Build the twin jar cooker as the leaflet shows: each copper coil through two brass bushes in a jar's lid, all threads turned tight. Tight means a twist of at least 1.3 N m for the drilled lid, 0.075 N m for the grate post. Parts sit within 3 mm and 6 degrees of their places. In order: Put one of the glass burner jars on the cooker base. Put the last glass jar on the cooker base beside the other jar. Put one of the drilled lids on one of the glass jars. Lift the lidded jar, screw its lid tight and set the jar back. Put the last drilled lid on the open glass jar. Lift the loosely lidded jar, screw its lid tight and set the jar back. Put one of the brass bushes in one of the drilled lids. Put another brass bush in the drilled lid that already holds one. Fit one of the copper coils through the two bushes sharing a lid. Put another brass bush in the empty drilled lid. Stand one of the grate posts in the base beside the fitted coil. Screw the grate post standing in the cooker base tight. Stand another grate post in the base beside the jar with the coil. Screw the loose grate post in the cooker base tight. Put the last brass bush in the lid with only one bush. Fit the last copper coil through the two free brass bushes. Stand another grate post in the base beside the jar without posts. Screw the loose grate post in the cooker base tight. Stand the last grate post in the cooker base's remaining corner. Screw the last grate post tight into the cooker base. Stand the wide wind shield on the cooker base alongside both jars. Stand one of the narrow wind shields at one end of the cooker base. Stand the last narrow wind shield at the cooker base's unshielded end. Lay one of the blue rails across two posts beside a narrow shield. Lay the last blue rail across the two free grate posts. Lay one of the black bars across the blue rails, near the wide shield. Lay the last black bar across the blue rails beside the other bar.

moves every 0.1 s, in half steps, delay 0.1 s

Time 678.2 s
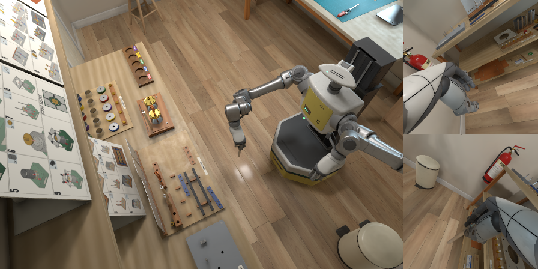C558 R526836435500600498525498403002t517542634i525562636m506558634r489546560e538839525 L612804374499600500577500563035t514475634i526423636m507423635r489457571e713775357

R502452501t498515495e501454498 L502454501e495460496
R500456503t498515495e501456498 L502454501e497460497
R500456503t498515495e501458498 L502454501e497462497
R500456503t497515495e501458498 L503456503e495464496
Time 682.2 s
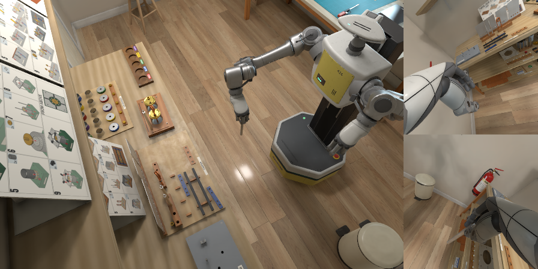C558 R526768435500600498525498403002t517541634i526561635m506558635r489546560e538771526 L612736373500600500577500563035t514475634i526423636m507423635r489457571e715704358

R503444503t495515495e498448496 L503444503e485472484
R502444504t495515494e498450496 L502446501e485472484
R500450503t495515494e500454497 L502452501e488468489
R500456503t495515494e500456497 L503454503e492464493
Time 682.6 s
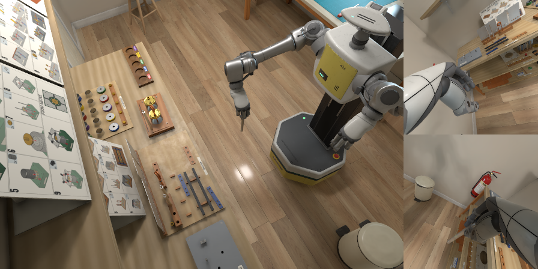C558 R526759435500600498525498403002t517542634i526561635m506558635r489546560e538763526 L612727373500600500577500563035t514475634i526423636m507423635r489457571e714699357

R502456504t495515495e500456497 L503454503e494464495
R502458504t495515495e501458498 L503458503e495464496
R502456501t495515495e501458498 L503458503e495464496
R502456501t495515494e500458497 L503456503e494464495
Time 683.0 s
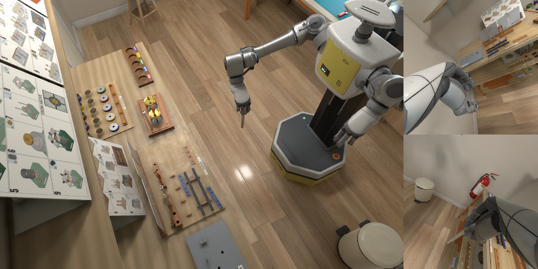C558 R526749435500600498525498403002t517541634i526561635m506558635r489546560e538752526 L612717374500600500577500563035t514475634i526423636m507423635r489457571e714688357

R502456504t495515494e500458497 L503458503e494464495
R502456504t495515494e501458498 L503456503e495464493
R502456504t495515495e501456498 L503456503e494462495
R502454501t495515495e500454497 L503452503e494462495
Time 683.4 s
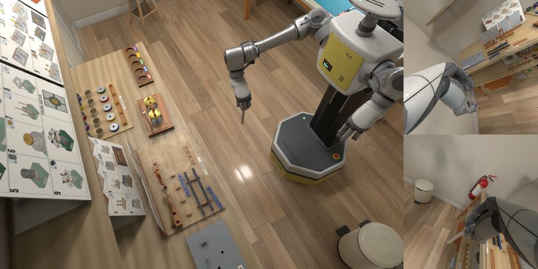C558 R526741435500600498525498403002t517541634i526561635m506558634r489546560e538743526 L612708373500600500577500563035t514475634i526423636m507423635r489457571e714679357

R500458503t495515495e501458498 L503458503e497460497
R500468503t495515494e503466500 L503468503e506452505
R502482504t495515494 L503484503e505470504
Rt495515494 Le498494499
